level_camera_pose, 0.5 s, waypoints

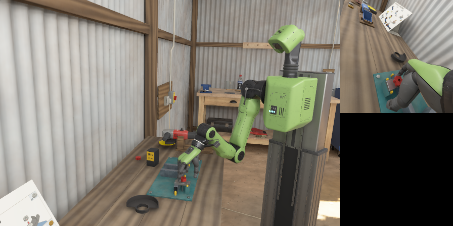R 92 534 1124, 0 100 0, -85 0 -52, 47, tips 15 6 124, 15 91 125, 6 43 74, -10 40 66. Base. Camera 1405, 0 21 98, 100 -2 0
R523633531500600500415500448047t500500500i500500500m500500500r500500500 B500500500

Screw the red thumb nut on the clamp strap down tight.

R522633532500600500413500450045i500495501
